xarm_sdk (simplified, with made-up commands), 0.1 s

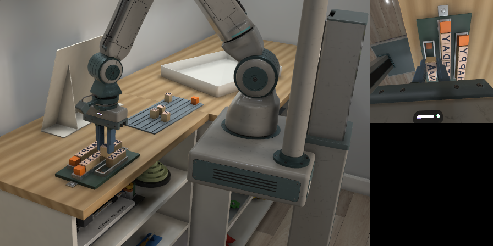R 412 196 882, 1 0 -100, 99 -14 1, 21. Base. Camera -175 1294 1505, 29 -87 -40, -94 -34 5
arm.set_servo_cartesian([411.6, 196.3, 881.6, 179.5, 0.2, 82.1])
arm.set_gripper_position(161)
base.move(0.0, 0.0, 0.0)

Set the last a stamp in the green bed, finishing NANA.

arm.set_servo_cartesian([410.7, 199.7, 875.0, 179.4, -0.2, 82.6])
arm.set_gripper_position(84)
base.move(0.0, -0.1, 0.0)
